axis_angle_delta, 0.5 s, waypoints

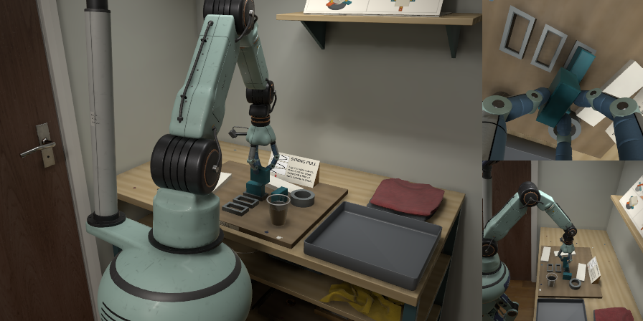R 455 121 939, 1 0 -100, 100 -6 1, 29, tips 0 -25 147, 17 12 145, -17 12 146. Base. Camera -642 -587 1489, 75 54 -37, 58 -82 -2

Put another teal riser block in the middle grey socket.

position: -3.7 3.2 -4.3; rotation: 0.03 0.15 0.99 4.0; gripper: 1.4; thumb: 0.0 0.7 -0.3; index: -0.3 -0.4 -0.1; middle: 0.2 -0.5 -0.2
base: 0.0 0.0 0.0
